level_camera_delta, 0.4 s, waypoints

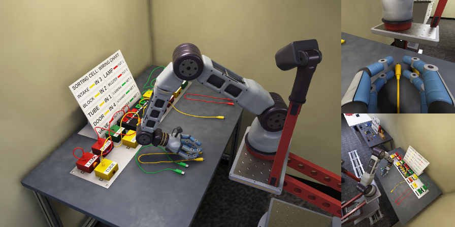R 101 903 937, 91 42 3, 3 0 -100, 18, tips 18 -17 146, 18 17 147, -18 18 146, -18 -17 147. Base. Camera 930, -1 60 80, 100 2 0

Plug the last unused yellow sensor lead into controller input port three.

R500501500500500500490t500505500i500495500m500496500r500505500 B500500500
